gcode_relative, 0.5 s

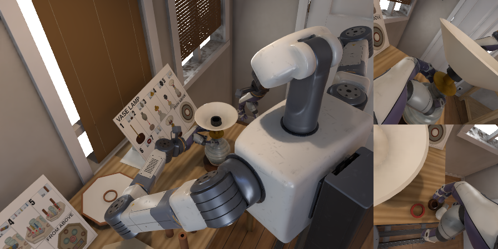R 423 -254 173, -31 4 -95, 94 -11 -31, 70, tips 15 4 125, 24 89 126, 6 89 125, -10 40 66, -22 39 59. L 453 -94 157, -60 -73 -31, -77 64 0, 36, tips 15 -20 124, 24 -69 126, 6 -73 125, -10 -43 56, -22 -42 51. Base. Camera -247 485 1066, 62 -40 -67, -61 -79 -9

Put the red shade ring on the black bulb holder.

T1 G91 G1 X-2.8 Y-2.4 Z-60.7 A-1.0 B-11.5 C17.3 S70.5
T2 G91 G1 X0.0 Y0.0 Z0.0 A0.0 B0.0 C0.0 S20.7
